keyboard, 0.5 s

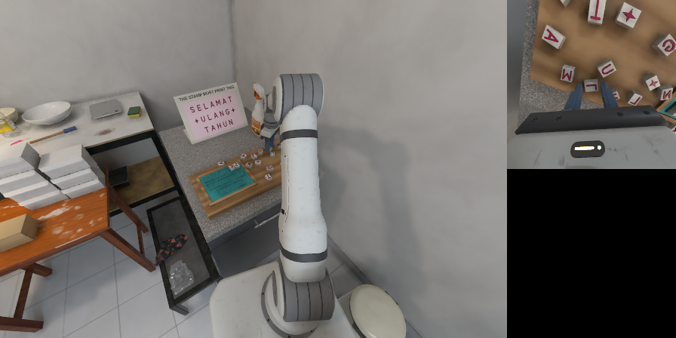R 78 575 710, 0 100 1, -49 1 -87, 34. Base. Head -17 46. Camera 637, 0 72 69, 100 0 0

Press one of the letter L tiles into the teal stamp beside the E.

> f4 x34
